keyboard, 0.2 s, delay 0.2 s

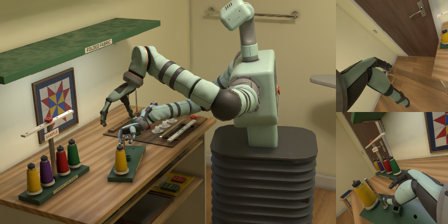R -200 842 1948, -3 37 -93, -100 3 5, 12, tips 12 22 104, 13 57 105, 5 37 61. L -170 554 1463, 0 100 0, 84 0 54, 81, tips 13 10 103, 18 -89 104, 3 -90 105. Base. Camera 948, -1 34 94, 100 3 0

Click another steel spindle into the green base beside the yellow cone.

-
